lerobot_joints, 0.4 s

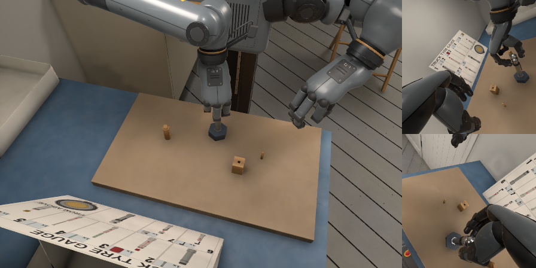R joints 111 47 -86 114 -83 72 -109, 361 61 155, -31 -11 -95, 89 31 -33, 28, tips 17 25 124, 25 68 125, 6 69 125, -13 40 67. L joints -12 81 43 140 106 -77 4, 407 266 236, 3 -3 -100, -74 68 -5, 44, tips 17 -16 124, 26 -77 125, 6 -77 125, -13 -40 67. Torso joints 568. Camera 851 171 726, -55 -18 -81, -28 96 -3
{"right_j1.pos": 111.4, "right_j2.pos": 47.4, "right_j3.pos": -86.2, "right_j4.pos": 113.7, "right_j5.pos": -83.0, "right_j6.pos": 71.9, "right_j7.pos": -109.5, "right_grip.pos": 29, "right_thumb_x.pos": 16.5, "right_thumb_y.pos": 24.5, "right_thumb_z.pos": 124.1, "right_index_x.pos": 25.5, "right_index_y.pos": 68.3, "right_index_z.pos": 124.6, "right_middle_x.pos": 5.6, "right_middle_y.pos": 69.3, "right_middle_z.pos": 124.9, "right_ring_x.pos": -13.1, "right_ring_y.pos": 40.3, "right_ring_z.pos": 66.5, "left_j1.pos": -12.1, "left_j2.pos": 80.5, "left_j3.pos": 42.7, "left_j4.pos": 140.3, "left_j5.pos": 106.3, "left_j6.pos": -76.7, "left_j7.pos": 3.9, "left_grip.pos": 46, "left_thumb_x.pos": 16.6, "left_thumb_y.pos": -16.5, "left_thumb_z.pos": 123.8, "left_index_x.pos": 26.3, "left_index_y.pos": -77.5, "left_index_z.pos": 124.9, "left_middle_x.pos": 5.6, "left_middle_y.pos": -77.4, "left_middle_z.pos": 125.1, "left_ring_x.pos": -13.1, "left_ring_y.pos": -40.1, "left_ring_z.pos": 66.7, "t1.pos": 567.9}

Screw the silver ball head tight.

{"right_j1.pos": 110.8, "right_j2.pos": 47.6, "right_j3.pos": -85.7, "right_j4.pos": 113.7, "right_j5.pos": -82.9, "right_j6.pos": 71.3, "right_j7.pos": -112.7, "right_grip.pos": 17, "right_thumb_x.pos": 16.5, "right_thumb_y.pos": 31.5, "right_thumb_z.pos": 124.1, "right_index_x.pos": 25.5, "right_index_y.pos": 63.3, "right_index_z.pos": 124.6, "right_middle_x.pos": 5.6, "right_middle_y.pos": 63.3, "right_middle_z.pos": 124.9, "right_ring_x.pos": -13.2, "right_ring_y.pos": 40.4, "right_ring_z.pos": 66.2, "left_j1.pos": -12.1, "left_j2.pos": 80.5, "left_j3.pos": 42.7, "left_j4.pos": 140.3, "left_j5.pos": 106.3, "left_j6.pos": -76.7, "left_j7.pos": 3.9, "left_grip.pos": 46, "left_thumb_x.pos": 16.7, "left_thumb_y.pos": -16.3, "left_thumb_z.pos": 123.8, "left_index_x.pos": 26.5, "left_index_y.pos": -77.5, "left_index_z.pos": 124.9, "left_middle_x.pos": 5.6, "left_middle_y.pos": -77.5, "left_middle_z.pos": 125.1, "left_ring_x.pos": -13.2, "left_ring_y.pos": -40.1, "left_ring_z.pos": 65.9, "t1.pos": 567.9}
